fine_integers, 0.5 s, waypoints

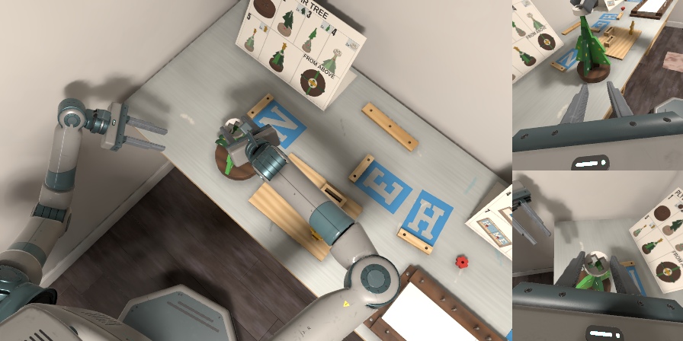R 715 46 263, 42 65 -63, 84 -54 0, 56. L 609 244 172, 34 -74 -57, -91 -42 0, 42. Base. Camera 277 -263 1392, 29 16 -94, 47 -88 -1
71539,4600,26347,-22094,-12083,-10541,5573,60947,24397,17224,20337,-13059,10606,4213,0,0,0

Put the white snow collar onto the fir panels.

71543,4559,24889,-22093,-12080,-10549,4571,60941,24402,17224,20346,-13071,10606,4213,1,-1,0
